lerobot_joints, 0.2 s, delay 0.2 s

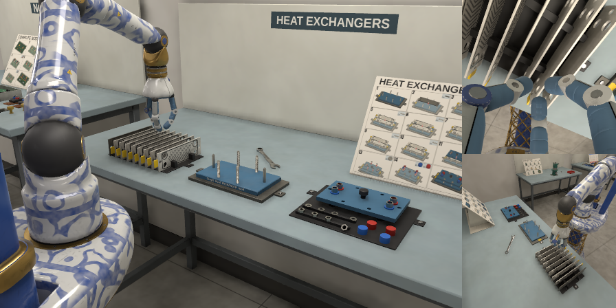R joints -28 36 -39 88 24 64 95, 563 6 123, 1 0 -100, -38 -92 0, 15, tips 0 -16 146, 13 8 146, -13 8 146. Torso joints 504. Base. Camera -587 -507 496, 91 23 -35, 24 -97 -1
{"j1.pos": -27.6, "j2.pos": 35.5, "j3.pos": -39.4, "j4.pos": 88.5, "j5.pos": 24.2, "j6.pos": 64.4, "j7.pos": 95.5, "grip.pos": 11, "thumb_x.pos": 0.0, "thumb_y.pos": -16.2, "thumb_z.pos": 146.2, "index_x.pos": 13.4, "index_y.pos": 7.7, "index_z.pos": 146.2, "middle_x.pos": -13.3, "middle_y.pos": 7.8, "middle_z.pos": 146.2, "t1.pos": 504.3, "forward.pos": 0.0, "left.pos": 0.0, "turn_left.pos": 0.0}

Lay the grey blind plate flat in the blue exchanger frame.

{"j1.pos": -27.6, "j2.pos": 35.5, "j3.pos": -39.3, "j4.pos": 88.4, "j5.pos": 24.2, "j6.pos": 64.4, "j7.pos": 95.5, "grip.pos": 11, "thumb_x.pos": 0.0, "thumb_y.pos": -16.9, "thumb_z.pos": 146.1, "index_x.pos": 13.7, "index_y.pos": 7.9, "index_z.pos": 146.4, "middle_x.pos": -13.6, "middle_y.pos": 8.0, "middle_z.pos": 146.4, "t1.pos": 504.3, "forward.pos": 52.2, "left.pos": 92.7, "turn_left.pos": 0.1}
